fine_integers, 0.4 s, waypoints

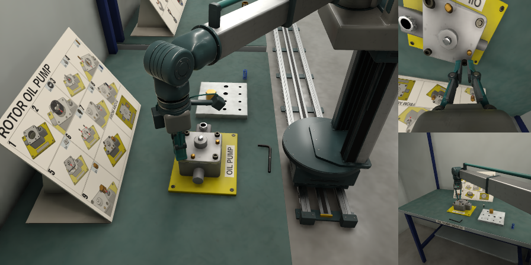R 619 807 947, -2 1 -100, -35 94 1, 11. Base. Camera 504 1325 1477, 10 -74 -67, -99 -10 -3
61851,80709,94661,5631,-30761,-150,1068,0,0,0

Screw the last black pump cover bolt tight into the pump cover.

61711,80092,94661,-10749,-29395,27,0,1,54,0
